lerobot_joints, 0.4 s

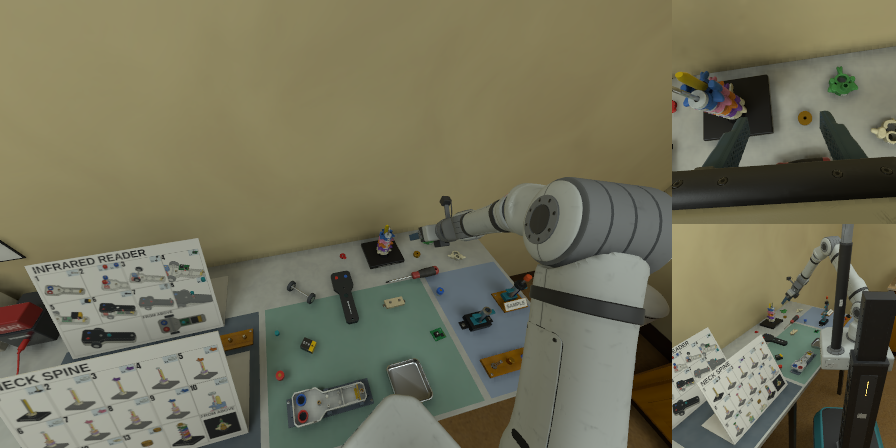R joints -36 43 98 -114 -19 -85, 567 448 154, 22 53 -82, 88 -47 -7, 73. Torso joints 559. Base. Head 50 46. Camera -24 212 797, 45 53 -72, 77 -64 0
{"j1.pos": -35.7, "j2.pos": 43.1, "j3.pos": 97.9, "j4.pos": -113.8, "j5.pos": -19.4, "j6.pos": -85.0, "grip.pos": 66, "t1.pos": 559.2, "forward.pos": 0.0, "left.pos": 0.0, "turn_left.pos": 0.0, "pan.pos": 50.0, "tilt.pos": 46.1}

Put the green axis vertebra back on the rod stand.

{"j1.pos": -31.1, "j2.pos": 54.8, "j3.pos": 87.2, "j4.pos": -91.5, "j5.pos": -21.0, "j6.pos": -110.9, "grip.pos": 66, "t1.pos": 559.2, "forward.pos": 0.3, "left.pos": 0.0, "turn_left.pos": 0.0, "pan.pos": 50.0, "tilt.pos": 46.1}
